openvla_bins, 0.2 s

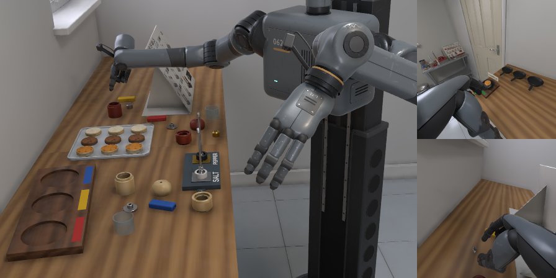R -376 -210 2141, -36 87 34, 15 -31 94, 14, tips 16 25 123, 25 68 125, 6 44 75, -13 40 66. L 102 26 922, -34 74 58, 41 -44 80, 96, tips 17 13 122, 29 -106 123, 6 -107 125, -18 -107 121. Base. Camera 1610, -6 -91 -41

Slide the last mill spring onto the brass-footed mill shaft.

129 145 145 130 143 135 36 128 128 128 128 128 128 128 128 128 128 128 128 128 128 128 128 128 128 255 128 128 128 128 128 128 128 128 128 128 128 128 128 128 128
